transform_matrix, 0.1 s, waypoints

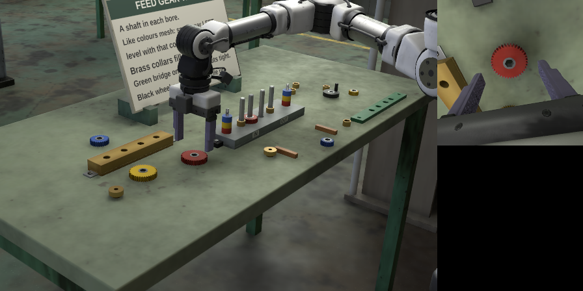R 687 251 872, -1 1 -100, -100 -1 1, 78. Base. Camera -115 1162 1411, 57 -71 -41, -77 -64 4
matrix: 0.011 -1.000 -0.006 0.687 -1.000 -0.011 0.007 0.251 -0.008 0.006 -1.000 0.872; gripper: 0.078
base: 0.000 0.000 0.000

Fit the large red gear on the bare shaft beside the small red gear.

matrix: 0.011 -1.000 -0.006 0.688 -1.000 -0.011 0.008 0.249 -0.008 0.006 -1.000 0.863
base: -0.001 0.000 0.000
